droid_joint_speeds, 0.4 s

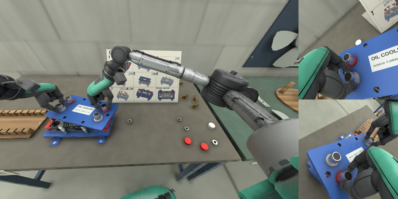R joints 88 24 -74 92 98 -69 -26, 461 75 986, -1 0 -100, -2 100 0, 8, tips 15 31 124, 16 63 125, 7 45 63, -10 42 56, -22 41 51. L joints 48 66 -30 120 63 -76 27, 502 253 984, 0 -1 -100, -97 24 0, 8, tips 15 -31 124, 15 -63 126, 6 -45 62, -10 -43 56, -22 -42 51. Torso joints 240. Base. Head -15 36. Camera 143 -22 1297, 70 -21 -69, -26 -97 3

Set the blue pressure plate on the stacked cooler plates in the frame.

[0.02, -0.45, 0.07, -0.73, 0.26, -0.36, -0.86, 1.00, 0.002, -0.001, 0.001, 0.000, 0.000, 0.000, 0.000, 0.000, 0.000, 0.000, 0.000, 0.000, 0.000, 0.000, 0.000, -0.20, 0.32, 0.12, 0.28, -0.16, -0.09, 0.72, 1.00, 0.000, 0.000, 0.000, 0.000, 0.000, 0.000, 0.000, 0.000, 0.000, 0.000, 0.000, 0.000, 0.000, 0.000, 0.000, 0.000, 0.000, 0.000, 0.000, 0.00, 0.00]
